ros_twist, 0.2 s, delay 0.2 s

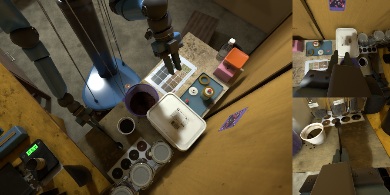R 507 -67 43, 69 47 -56, 56 -83 0, 8. L 453 332 401, 61 19 -77, 30 -95 0, 22. Base. Camera 718 146 952, -32 9 -94, 28 96 0

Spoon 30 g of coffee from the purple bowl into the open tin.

right_twist: {linear: {x: -0.001, y: -0.002, z: -0.042}, angular: {x: 0.00, y: 0.00, z: 0.00}}
right_gripper: {position: 0.000}
left_twist: {linear: {x: 0.000, y: 0.000, z: 0.000}, angular: {x: 0.00, y: 0.00, z: 0.00}}
left_gripper: {position: 0.022}
cmd_vel: {linear: {x: 0.000, y: 0.000}, angular: {z: 0.00}}
